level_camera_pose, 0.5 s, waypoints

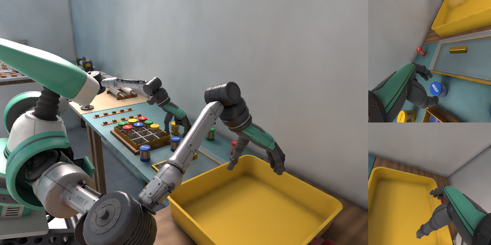R 194 352 551, 0 100 0, 100 0 8, 96, tips 15 -12 123, 21 106 124, 4 106 125, -13 107 122, -28 104 102. L -15 459 952, 0 100 2, -99 -1 11, 53, tips 15 -13 125, 24 -81 126, 6 -81 125, -10 -40 66, -21 -39 60. Base. Camera 541, 2 39 92, 100 -4 0
R548588388500600500600500508096t500500500i500500500m500500500r500500500l500500500 L496615488500600502401499511053t500500500i500500500m500500500r500500500l500500500 B500500500

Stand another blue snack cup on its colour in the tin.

L496621488500600502401500511039t500493500i500508500m500507500
